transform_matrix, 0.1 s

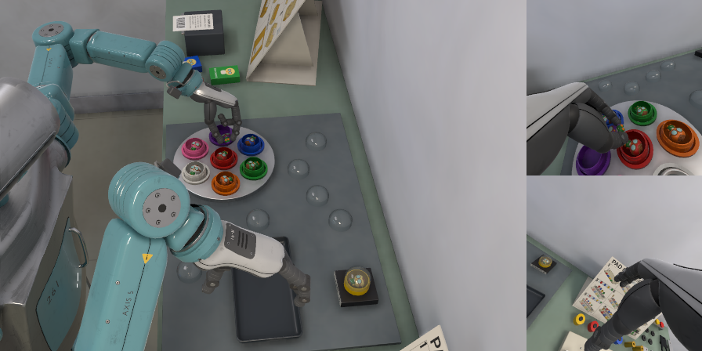R 541 -171 1231, 0 0 -100, 100 0 0, 96, tips 15 -12 123, 21 106 124, 4 106 125. L 430 404 930, 16 -41 -90, -93 -35 0, 5, tips 15 -31 124, 16 -60 125, 6 -43 71. Base. Camera 581 -563 1896, -5 66 -75, 100 6 0
right matrix: 0.000 1.000 0.001 0.541 1.000 0.000 0.004 -0.171 0.004 0.001 -1.000 1.231; gripper: 0.096; thumb: 0.015 -0.012 0.123; index: 0.021 0.106 0.124; middle: 0.004 0.106 0.125
left matrix: 0.317 -0.935 0.159 0.430 -0.838 -0.355 -0.415 0.404 0.444 -0.002 -0.896 0.930; gripper: 0.005; thumb: 0.015 -0.031 0.124; index: 0.016 -0.060 0.125; middle: 0.006 -0.043 0.071
base: 0.000 0.000 0.000

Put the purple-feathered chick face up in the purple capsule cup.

right matrix: 0.000 1.000 0.001 0.541 1.000 0.000 0.003 -0.171 0.003 0.001 -1.000 1.231
left matrix: 0.272 -0.949 0.158 0.414 -0.828 -0.314 -0.464 0.448 0.490 -0.005 -0.872 0.925; gripper: 0.000; thumb: 0.015 -0.035 0.124; index: 0.016 -0.057 0.124
